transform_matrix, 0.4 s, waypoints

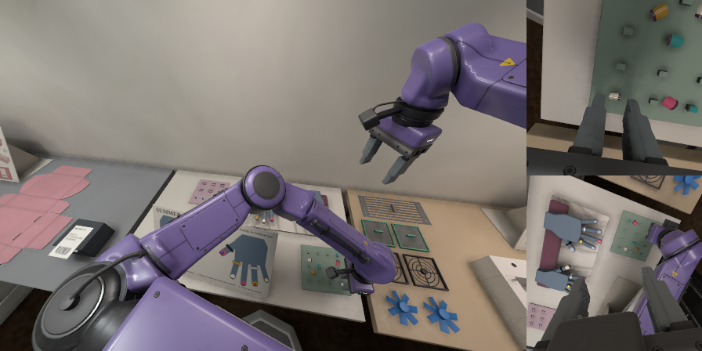R 498 -96 423, 0 0 -100, -71 -71 1, 60. L 363 -164 44, 1 0 -100, 96 28 0, 22. Base. Camera 123 32 706, 63 27 -73, 40 -92 0
right matrix: 0.708 -0.706 -0.004 0.498 -0.706 -0.708 -0.003 -0.096 -0.001 0.005 -1.000 0.423; gripper: 0.060
left matrix: -0.283 0.959 0.005 0.363 0.959 0.283 -0.003 -0.164 -0.004 0.004 -1.000 0.044; gripper: 0.022
base: 0.000 0.000 0.000

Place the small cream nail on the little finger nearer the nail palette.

right matrix: 0.708 -0.706 -0.005 0.498 -0.706 -0.708 -0.002 -0.096 -0.002 0.005 -1.000 0.423
left matrix: -0.282 0.959 0.005 0.362 0.959 0.282 -0.003 -0.165 -0.004 0.004 -1.000 0.024
